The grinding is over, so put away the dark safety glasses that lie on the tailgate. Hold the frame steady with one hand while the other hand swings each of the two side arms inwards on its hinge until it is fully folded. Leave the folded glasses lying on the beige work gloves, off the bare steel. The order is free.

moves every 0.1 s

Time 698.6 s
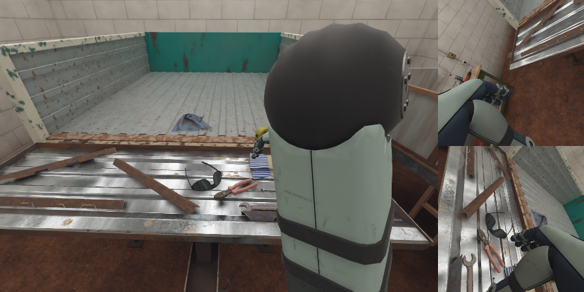C531 R529572350500600501432499573081t513490603i518589604m503590605r489590602e517508284 L358554253500600501568500427080t513510603i518411604m503411605r489410602e437513224

R500499499 L501500499
R495504503499500499500t500503501i500497501m500496500r500496500
R487511510497501498500t500507501i500493501m500493500r500493500
R478518518496502496500t500510501i500490501m500490500r500490500
R471523523494502495500t500511500i500489500m500489500r500489500
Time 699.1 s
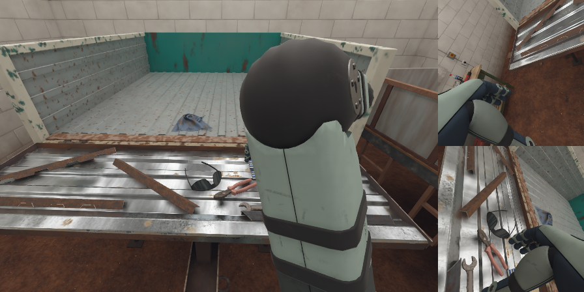C531 R522577356504600496433506574071t513498605i518580606m503582605r490582602e512510288 L358554253500600501568500427080t513510603i518411604m503411605r489410602e437513224

R468526526493502495500t500511500i500490500m500489500r500489500
R467527527494502495500t500511500i500489500m500488500r500489500 L500499498
R468527527494502495500t500512500i500489500m500488500r500489500
R467527526494502495500t500512500i500489500m500488500r500489500
R467527526494502495500t500511500i500489500m500489500r500489500
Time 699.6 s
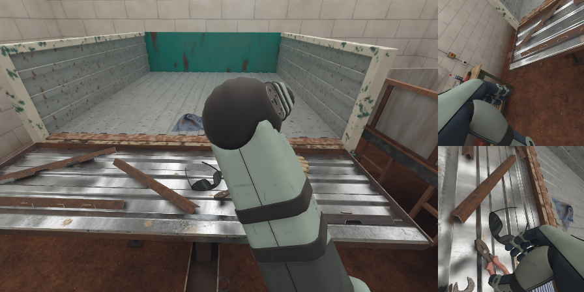C531 R506591369513598483437521575041t513513605i518566606m503566605r490566602e503520301 L359554253500600501568500427080t513510603i518411604m503411605r489410602e437513224

R467527527493503495500t500503500i500498500m500499500r500494500
R467527527493503495500t501513498i500492499m500496499r500495500
R468527527494502495500t500499500i500498500m500498500r500498500
R470524524495502495500t500502500m500496500
R474521521495502496500t500506499i500495499m500497500
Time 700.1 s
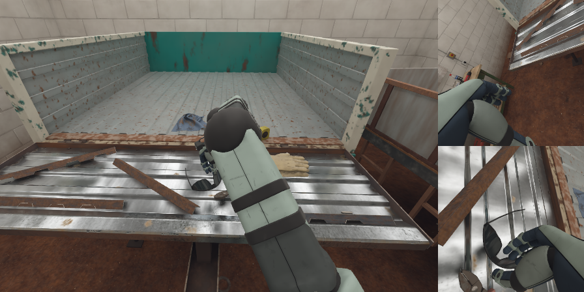C531 R487606384523592469444538573026t513520604i518558605m503559605r490559602e502535317 L359554253500600501568500427080t513510603i518411604m503411605r489410602e437513223

R478518518496501497500t500501500i500500499m500499500
R483515515497501497500t500499500i500501500
R489508509498501498500
hold
hold
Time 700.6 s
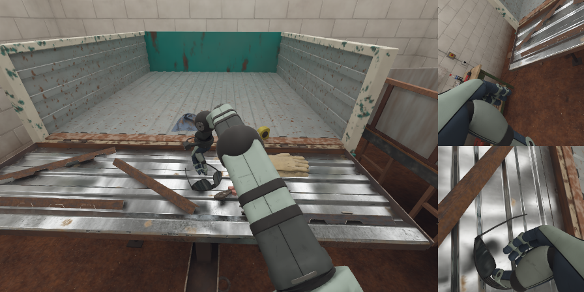C532 R480612390526590464446544572025t513521604i518558605m503558605r490559602e506547327 L359554253500600501568500427080t513510603i518411604m503411605r489410602e437513223

R501499497
hold
hold
hold
R501499497
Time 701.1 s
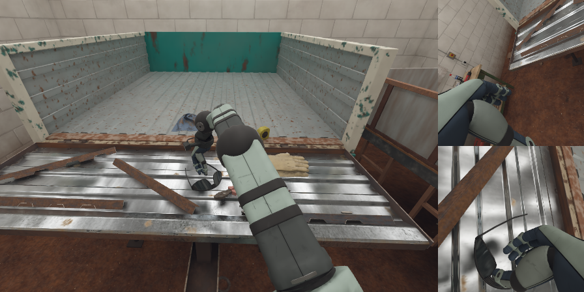C531 R480612390526590464446544572025t513520604i518558605m503558605r490559602e506547327 L359554253500600501568500427080t513510603i518411604m503411605r489410602e437513223

hold
hold
hold
hold
R500507496
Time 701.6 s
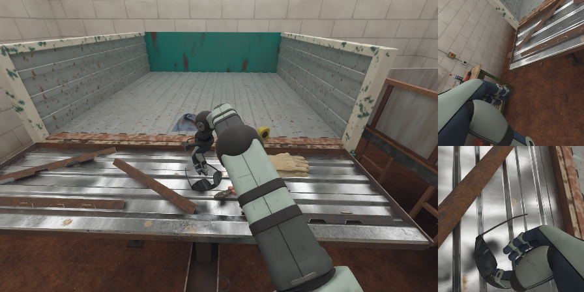C531 R480612390525590464446544572025t513520604i518558605m503558605r490559602e506547326 L359554253500600501568500427080t513510603i518411604m503411605r489410602e437513223

R501515494
R502518493
R504517492500500501500
R504515492
R504513493500500500500t500501500i500498500m500498500r500498500
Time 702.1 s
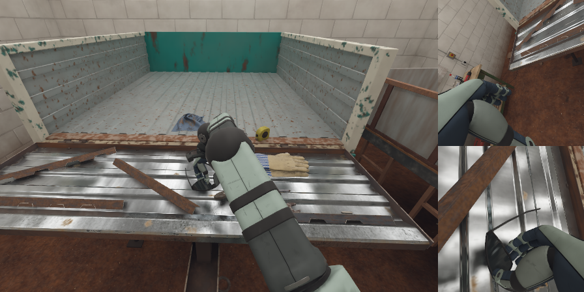C531 R482621387525590464446544572025t513520604i518558605m503558605r490559602e502547325 L359554253500600501568500427080t513510603i518411604m503411605r489410602e437513223

R503510494t500504500i500495500m500495500r500495500e493508500
R503507495i500495500r500495500
Rt500504500i500495500m500495500r500495500
R501500498t500503500i500495500m500495500r500495500
Rt500503500i500495500m500495500r500495500
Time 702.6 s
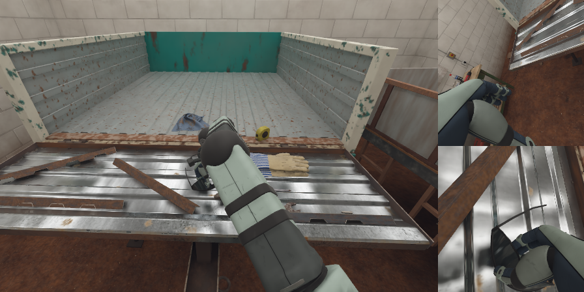C531 R483624386525590464446544572013t513525604i518551605m503551605r490551602e499548324 L359554253500600501568500427080t513510603i518411604m503411605r489410602e437513223

Rt500503500i500495500m500495500r500495500
Rt500504500i500494500m500495500r500494500
Rt500504500i500494500m500495500r500494500
Rt500504500i500494500m500495500r500494500
Rt500504500m500496500
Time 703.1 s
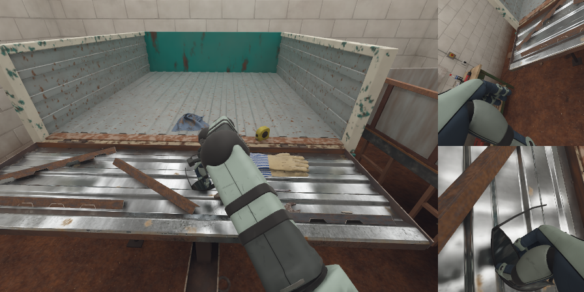C531 R483624386525590464446544572002t513529605i518545606m503543605r489543603e499548324 L359554253500600501568500427080t513510603i518411604m503411605r489410602e437513223

Rt500502500i500497499m500500499r500496500
Rt500507498i499495498m500500499r500496500 Le500497495
Rt501511496i499493497m500498498 Le502494489
Rt501512495r501497499 Le502493486
R500498498t501513496i500491497m500497499r501497498 L502500499e503494487
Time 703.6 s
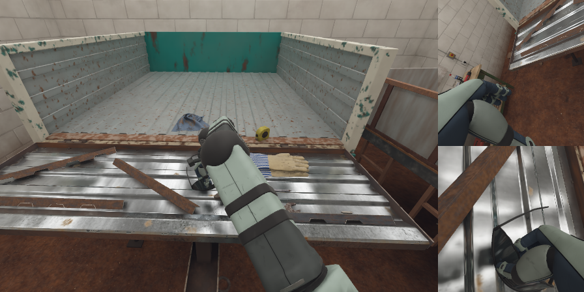C531 R483624386525590464446544572000t513531604i517544606m503542604r489540603e499548324 L359554253500600501568500427080t513510603i518411604m503411605r489410602e439511219

R500491497500498500500t500512496r501497498 L512505506501502500500e509496496
R499481496500496500500 L525511514503505499500e516499506
R500472494500494500500r500498499 L536516521503508498500
R500468492500492500500 L542519524504509498500
R499472489500488500500 L544521525504509498500
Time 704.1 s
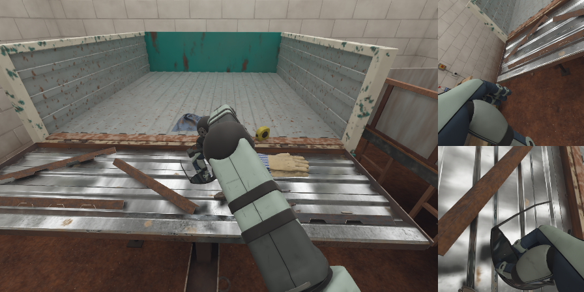C531 R482612383529590467439544566000t513530605i519542606m503542604r489540603e501543322 L375562263503600506559503419080t513510603i518411604m503411605r489410602e449510221

R498481487500484500500 L544521526504509498500e523499501
R497489486500482501500 L542521526504509498500e519496491
R497493485500483501500 L530515517503507498500e511497492
R498496489500489500500 L513506506
hold
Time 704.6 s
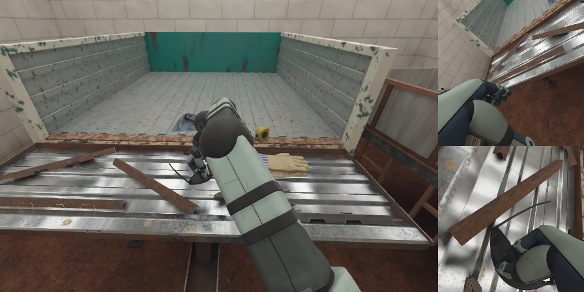C531 R481608378536590475424543548000t513530605i519542606m503542604r489540603e499539319 L390569273507599510550505414080t513510603i518411604m503411605r489410602e458509220

hold
R500499498500500500500
R501499498
hold
L500499497
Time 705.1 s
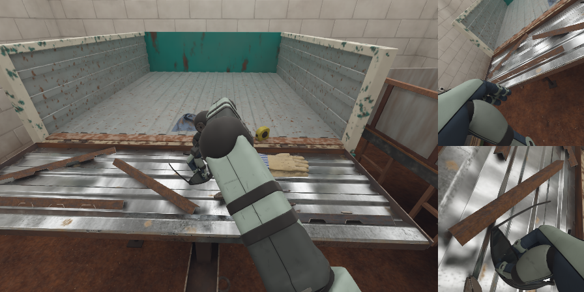C531 R481608378536590475423544547000t513530605i519542606m503542604r489540603e499539319 L390569273507599510550505414080t513510603i518411604m503411605r489410602e458509220

R500498498 L500499496
hold
hold
R501499498
hold
L502500500
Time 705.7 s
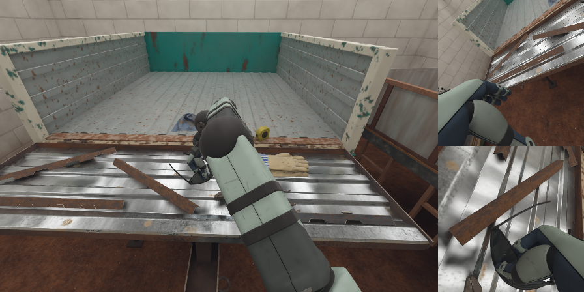C531 R481607378536590475424544547000t513530605i519542606m503542604r489540603e500539319 L390569272507599510550505414080t513510603i518411604m503411605r489410602e458509220

L503501501
hold
hold
hold
Ri498493497r501497498
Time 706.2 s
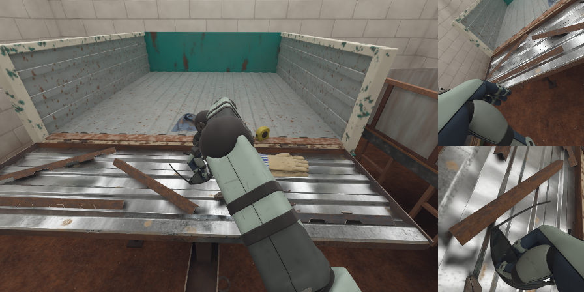C531 R481607378536590475424544547000t513530605i519542606m503542604r489540603e500539319 L391569273507599510550505414080t513510603i518411604m503411605r489410602e458509220

L500501500
L501506503501501499500
L502513507500501498500e490500502
L504519511500502497500e487500501
Rt500513495r500499499 L507524515500503497500e484501502
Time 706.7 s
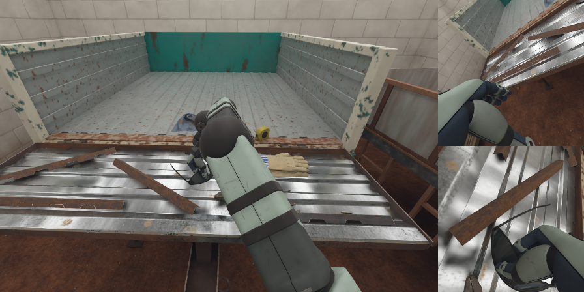C531 R481607378536590475424544547000t513530604i517543606m503542604r490540602e499539319 L392574277510599510549504413080t513510603i518411604m503411605r489410602e455509220

L510529518500504496500e482501502
L515533520499504495500e479502502
L519535521500505495500e477503502
L525535522500506496500e476504502
L530534523501506496500e474504502
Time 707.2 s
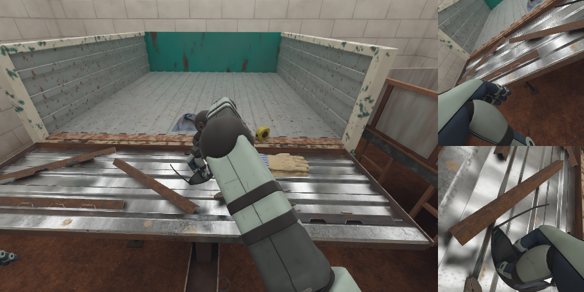C531 R482607378536590475424544547000t513531604i518543606m503542604r489540602e500539319 L401592288519598507541499409080t513510603i518411604m503411605r489410602e445510221

L535531522501506496500e473505501
L539527520502507497500e472507501
L541521519502508497500e472508500
L543514517503508498500e472509500
L542507514504507499500e472510498
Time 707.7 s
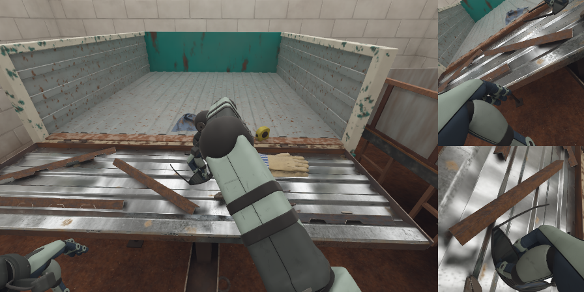C531 R482607378536590475424544547000t513531604i518543606m503542604r489540602e500539319 L424606301525596508527501404080t513510603i518411604m503411605r489410602e431514220

L538502510505506499500e472511497
L532497507505505500500e471512496
L526492505504505501500e471513495
L520488503504504501500e473514494
L515485501505502501500e476513494
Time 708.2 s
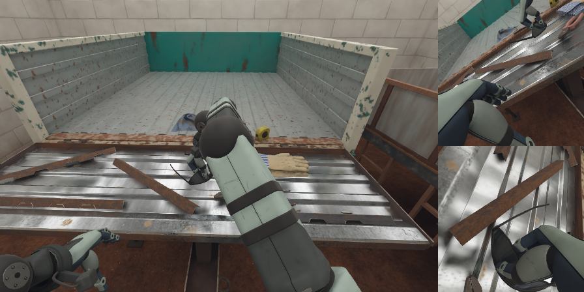C531 R482607378536590475424544547000t513531604i518543606m503542604r489540602e500539319 L438602305525596513518509402080t513510603i518411604m503411605r489410602e417519217

L511483500505501502500e479512494
L507484499505501502500e482511494
L504485498504501502500e485510495
L502487498503501502500e488509496
L501490498503500502500e491507497
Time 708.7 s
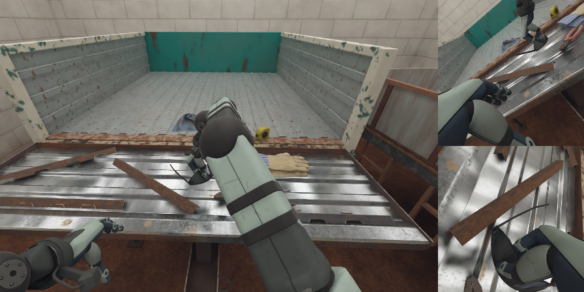C531 R482607378536590475424544547000t513531604i518543606m503542604r489540602e500539319 L441595306522596520517517403080t513510603i518411604m503411605r489410602e408524213

L500493498e494505499
Rt499512496r501499500
L500498499
hold
hold
hold
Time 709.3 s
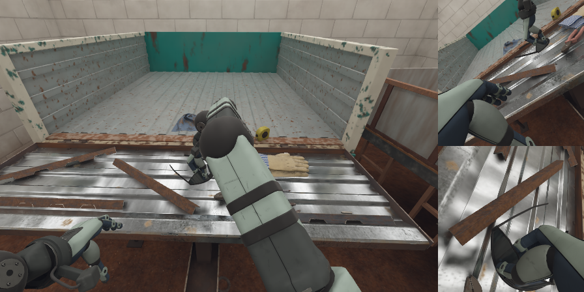C531 R482607378536590475424544547000t513531604i517543606m503542605r490541603e500539319 L441594306521595521517518403080t513510603i518411604m503411605r489410602e407525213

R499498494501495500500 L505502501501501500500
R498497490501490500500 L510504504501502499500
R498495487501486499500 L512505506501503499500
R498495486501483499500e496495493 L513506507502503500500
R497494484501482499500e496493492 L516507508502503499500
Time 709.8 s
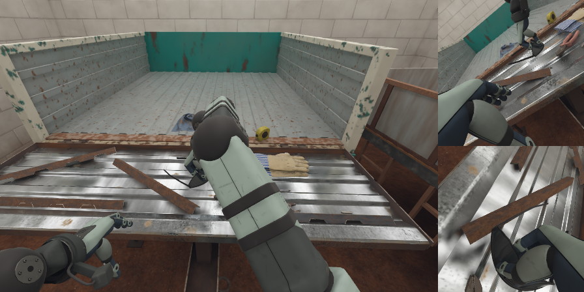C531 R481606375540590483417544535000t513531604i517543606m503542605r490541603e497537315 L445595308522595522514519403080t513510603i518411604m503411605r489410602e408526217

R498494483500482499500e498492491 L517507508502503499500
R498494483500481499500e497493492 L516508509502504499500
R498495484501481499500e496493491 L516508509502504499500
R498495484501481499500e496493490 L515507508502503499500
R498494483500482499500e496495491 L514506507502503499500
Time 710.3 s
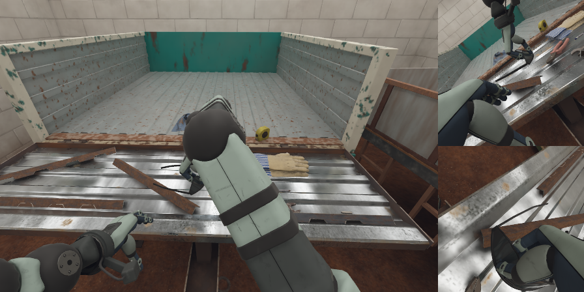C531 R480604367545589500411545502000t513531604i517543606m503542605r490541603e495532309 L454600314525594524508522403080t513510603i518411604m503411605r489410602e410529225

R498494483500482499500e496495491 L514506506502503499500
R498494484501482499500e497493490 L512505506501502500500
R498495485501483499500e499492490 L511504505501502500500
R499495486501484499500e500493491 L510504504501502499500
R499496488500486500500 L509504504501502499500
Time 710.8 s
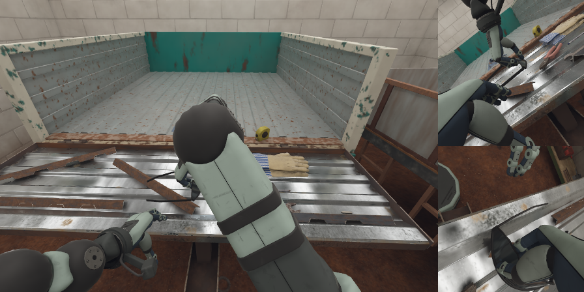C531 R479601360544588516416547474000t513531604i517543606m503542605r490541603e493528303 L460603318527593524503524403080t513510603i518411604m503411605r489410602e412532231

R499496490500489500500 L507502503501502500500
R499498494 L504501502501501500500
hold
R500499498500500500500
hold
L499500500
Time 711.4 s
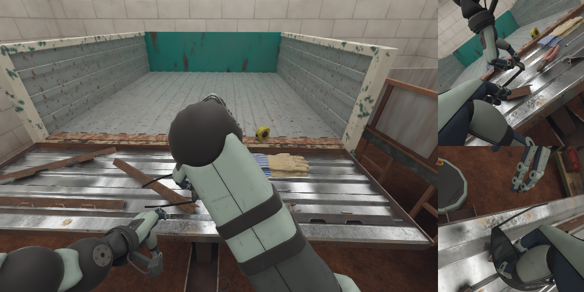C531 R478600358542588520419547466000t513531604i517543606m503542605r490541603e492527301 L462604320528593525502525403080t513510603i518411604m503411605r489410602e412533233

L492506510501500499500
L484512521502501498500
R500500499 L484509526503502497500
L490503526
L497499525502500499500
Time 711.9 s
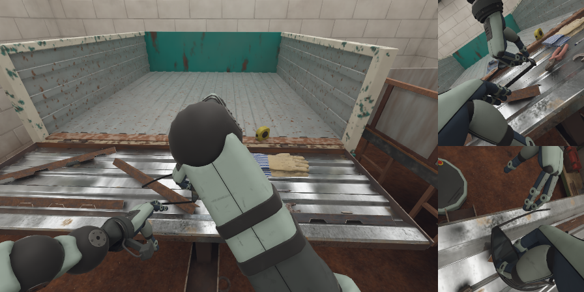C531 R479600358543588520419547466000t513531604i517543606m503542605r490541603e493527301 L457608330531591527501528404080t513510603i518411604m503411605r489410602e411540238

L502498525
L507497524
L509497523
L509498518
L508499512
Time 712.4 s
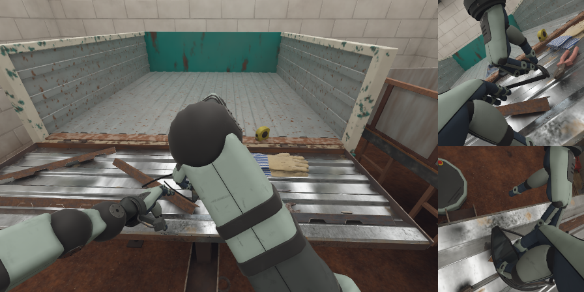C531 R478600358542588520419547466000t513531604i517543606m503542605r490541603e492527301 L459607343532591527501528404080t513510603i518411604m503411605r489410602e417544246

L505498506
L501497502
L493491500
L484485501
L471480508
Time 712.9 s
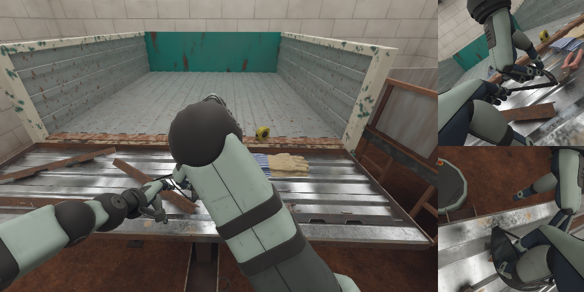C531 R478600358542588520419547466000t513530604i517543606m503542605r490541603e492527301 L457604346532591528502529404080t513510603i518411604m503411605r489410602e418544247

L463480515
L464486526
L472494533
Rt500513495m501497498r500499499 L483503532
L492510526
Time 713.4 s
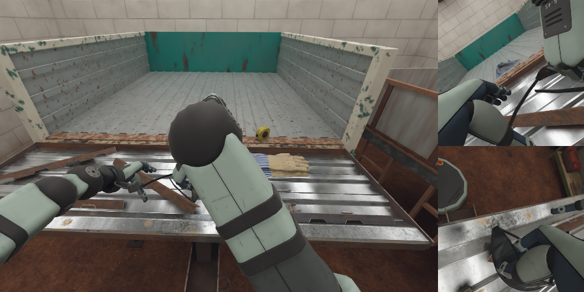C531 R479600358543588520419547466000t513531604i517543606m503542605r490541603e493527301 L442599360532591527501528404080t513510603i518411604m503411605r489410602e422551253

L497518512501500500500
L499522498
L499515485
L501506476
L505499474e481489485
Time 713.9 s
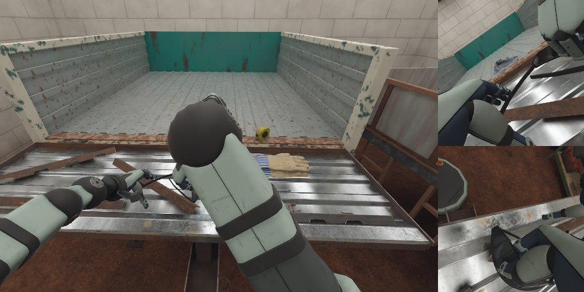C532 R478600357543588520419547466000t513531604i517543606m504542604r490541602e492527301 L441607359532591528501529404080t513510603i518411604m503411605r489410602e419555253

L511499474
L515499477
L517499480
L520500482
L522499485
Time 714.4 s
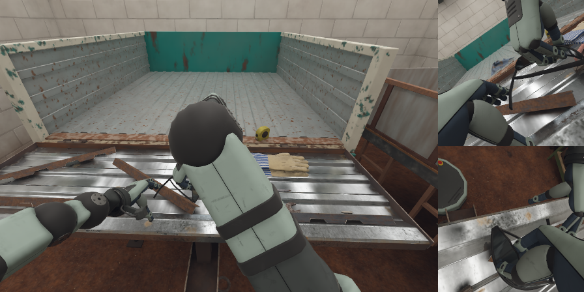C531 R479600358542588520419547466000t513531604i517543606m504542604r490541602e492527301 L449607348532591528501529404080t513510603i518411604m503411605r489410602e414548247

L524499488
L524499491
L521499495
L515498498
L509499499
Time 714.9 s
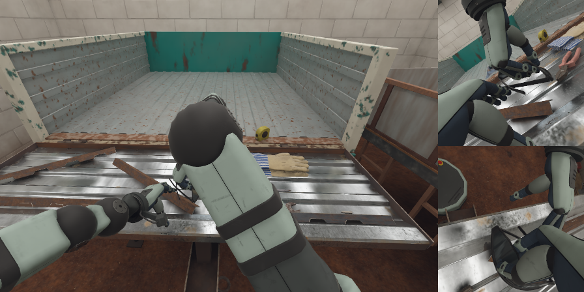C531 R478600358542588520419547466000t513531604i517543606m504542604r490541602e492527301 L459607345532591528501529404080t513510603i518411604m503411605r489410602e418545248

L504499497
Rt501513495m500497499r499500500 L497497489
L491495480
L489493469500500500500
L490492462
